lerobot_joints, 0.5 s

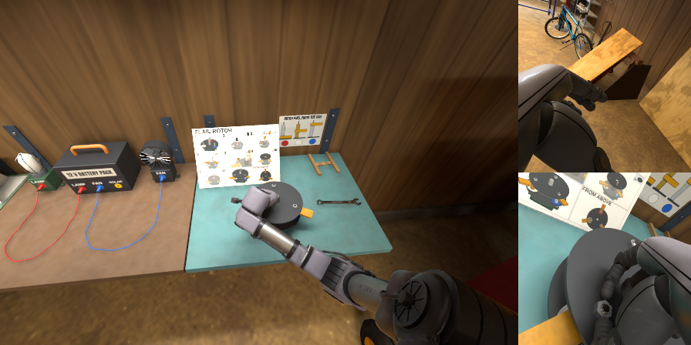R joints 10 23 90 -13 -91 72, 466 -516 123, -1 0 -100, 24 -97 -1, 10, tips 14 28 108, 22 62 109, 5 45 63, -12 43 55, -28 40 51. L joints 46 6 103 -55 -106 98, 538 460 521, 71 41 -57, 50 -87 0, 96, tips 15 12 123, 26 -105 124, 5 -106 125, -16 -106 122, -40 -102 103. Torso joints 577. Base. Head -58 45. Camera 203 -69 853, 37 -60 -71, -85 -53 0
{"right_j1.pos": 10.5, "right_j2.pos": 22.9, "right_j3.pos": 90.4, "right_j4.pos": -12.7, "right_j5.pos": -91.1, "right_j6.pos": 72.1, "right_grip.pos": 11, "right_thumb_x.pos": 14.1, "right_thumb_y.pos": 28.0, "right_thumb_z.pos": 107.6, "right_index_x.pos": 22.2, "right_index_y.pos": 61.7, "right_index_z.pos": 108.9, "right_middle_x.pos": 5.0, "right_middle_y.pos": 44.8, "right_middle_z.pos": 62.9, "right_ring_x.pos": -11.8, "right_ring_y.pos": 42.7, "right_ring_z.pos": 55.4, "right_little_x.pos": -27.7, "right_little_y.pos": 39.7, "right_little_z.pos": 50.9, "left_j1.pos": 45.9, "left_j2.pos": 6.1, "left_j3.pos": 103.3, "left_j4.pos": -55.2, "left_j5.pos": -106.0, "left_j6.pos": 98.3, "left_grip.pos": 100, "left_thumb_x.pos": 15.0, "left_thumb_y.pos": 12.0, "left_thumb_z.pos": 123.1, "left_index_x.pos": 25.9, "left_index_y.pos": -105.4, "left_index_z.pos": 124.4, "left_middle_x.pos": 5.0, "left_middle_y.pos": -106.2, "left_middle_z.pos": 125.3, "left_ring_x.pos": -16.1, "left_ring_y.pos": -106.4, "left_ring_z.pos": 121.7, "left_little_x.pos": -39.7, "left_little_y.pos": -102.0, "left_little_z.pos": 103.2, "t1.pos": 576.9, "forward.pos": 0.0, "left.pos": 0.0, "turn_left.pos": 0.0, "pan.pos": -58.2, "tilt.pos": 44.9}

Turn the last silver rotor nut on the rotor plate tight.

{"right_j1.pos": -5.0, "right_j2.pos": 46.3, "right_j3.pos": 99.7, "right_j4.pos": 35.5, "right_j5.pos": -56.3, "right_j6.pos": 18.2, "right_grip.pos": 13, "right_thumb_x.pos": 15.2, "right_thumb_y.pos": 26.5, "right_thumb_z.pos": 108.6, "right_index_x.pos": 22.6, "right_index_y.pos": 65.4, "right_index_z.pos": 109.9, "right_middle_x.pos": 5.0, "right_middle_y.pos": 43.3, "right_middle_z.pos": 73.5, "right_ring_x.pos": -11.6, "right_ring_y.pos": 40.6, "right_ring_z.pos": 64.5, "right_little_x.pos": -27.3, "right_little_y.pos": 37.5, "right_little_z.pos": 59.0, "left_j1.pos": 45.9, "left_j2.pos": 6.1, "left_j3.pos": 103.2, "left_j4.pos": -55.3, "left_j5.pos": -106.0, "left_j6.pos": 98.4, "left_grip.pos": 100, "left_thumb_x.pos": 15.0, "left_thumb_y.pos": 11.9, "left_thumb_z.pos": 123.1, "left_index_x.pos": 25.9, "left_index_y.pos": -105.4, "left_index_z.pos": 124.4, "left_middle_x.pos": 5.0, "left_middle_y.pos": -106.2, "left_middle_z.pos": 125.3, "left_ring_x.pos": -16.1, "left_ring_y.pos": -106.3, "left_ring_z.pos": 121.7, "left_little_x.pos": -39.7, "left_little_y.pos": -102.0, "left_little_z.pos": 103.2, "t1.pos": 576.9, "forward.pos": 0.0, "left.pos": 0.1, "turn_left.pos": 0.0, "pan.pos": -58.2, "tilt.pos": 44.9}
